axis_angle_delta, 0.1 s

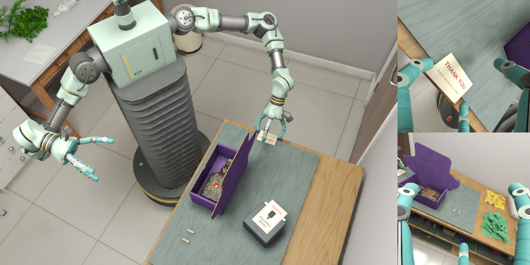R 431 -328 415, 71 60 -37, 59 -79 -15, 142, tips 0 -82 147, 71 41 147, -71 41 147. L 482 345 53, 30 -49 -82, 43 -70 57, 103, tips 0 60 147, 51 -30 147, -51 -30 147. Base. Camera 1070 -226 1314, -51 21 -83, 52 85 -10

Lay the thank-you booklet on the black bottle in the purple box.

right rotation: 0.77 0.64 0.02 0.1
left position: 0.0 0.0 -0.8; rotation: 0.02 -0.50 0.86 0.5; gripper: 11.0; thumb: 0.0 0.4 0.0; index: 0.3 -0.2 -0.1; middle: -0.3 -0.2 -0.1
base: 0.0 0.0 0.0
